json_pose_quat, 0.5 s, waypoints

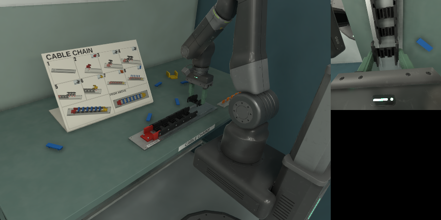R 357 -76 80, -6 0 -100, 100 8 -6, 56. Base. Camera -262 686 593, 63 -59 -52, -65 -76 8
{"arm": {"position": [0.357, -0.076, 0.080], "rotation": [0.021, -0.680, -0.733, 0.018], "gripper": 0.056}, "base": [0.000, 0.000, 0.000]}

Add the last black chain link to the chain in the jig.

{"arm": {"position": [0.363, -0.082, 0.060], "rotation": [0.018, -0.671, -0.741, 0.020], "gripper": 0.046}}
